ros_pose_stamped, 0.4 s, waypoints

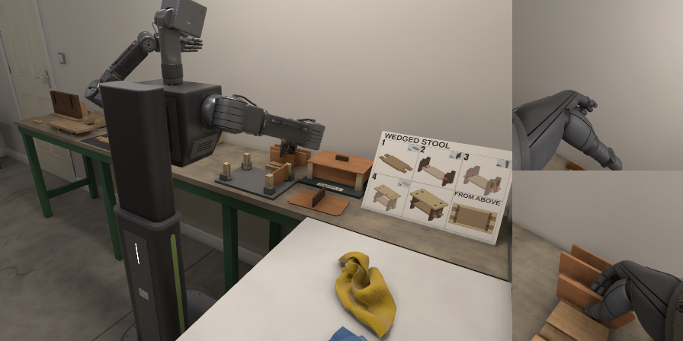R 636 -81 64, 1 32 -95, 100 -1 0, 20, tips 13 23 104, 20 55 105, 6 56 105, -8 34 55, -18 33 50. L 436 252 564, 38 -92 -9, -92 -39 1, 81, tips 13 10 103, 18 -89 104, 3 -89 105, -11 -90 102, -24 -88 86. Base. Camera -702 -812 617, 77 51 -39, 55 -83 0
right_pose: {position: {x: 0.6358, y: -0.0805, z: 0.0643}, orientation: {x: -0.702, y: -0.693, z: -0.118, w: 0.114}}
right_gripper: {position: 0.0203}
right_thumb: {thumb_x: 0.0126, thumb_y: 0.0227, thumb_z: 0.1044}
right_index: {index_x: 0.0200, index_y: 0.0554, index_z: 0.1053}
right_middle: {middle_x: 0.0056, middle_y: 0.0560, middle_z: 0.1055}
right_ring: {ring_x: -0.0084, ring_y: 0.0343, ring_z: 0.0549}
right_little: {little_x: -0.0182, little_y: 0.0331, little_z: 0.0496}
left_pose: {position: {x: 0.4359, y: 0.2516, z: 0.5637}, orientation: {x: 0.615, y: -0.406, z: 0.561, w: 0.376}}
left_gripper: {position: 0.0806}
left_thumb: {thumb_x: 0.0127, thumb_y: 0.0103, thumb_z: 0.1033}
left_index: {index_x: 0.0178, index_y: -0.0890, index_z: 0.1043}
left_middle: {middle_x: 0.0033, middle_y: -0.0895, middle_z: 0.1053}
left_ring: {ring_x: -0.0106, ring_y: -0.0901, ring_z: 0.1021}
left_little: {little_x: -0.0236, little_y: -0.0879, little_z: 0.0857}
base: {forward: 0.0000, left: 0.0000, turn_left: 0.000}

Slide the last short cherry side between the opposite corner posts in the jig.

right_pose: {position: {x: 0.6359, y: -0.0807, z: 0.0637}, orientation: {x: -0.702, y: -0.693, z: -0.118, w: 0.113}}
right_gripper: {position: 0.0060}
right_thumb: {thumb_x: 0.0136, thumb_y: 0.0317, thumb_z: 0.1044}
right_index: {index_x: 0.0180, index_y: 0.0474, index_z: 0.1053}
right_middle: {middle_x: 0.0036, middle_y: 0.0470, middle_z: 0.1055}
right_little: {little_x: -0.0178, little_y: 0.0331, little_z: 0.0489}
left_pose: {position: {x: 0.4361, y: 0.2516, z: 0.5636}, orientation: {x: 0.615, y: -0.406, z: 0.561, w: 0.376}}
base: {forward: 0.0000, left: 0.0002, turn_left: 0.000}
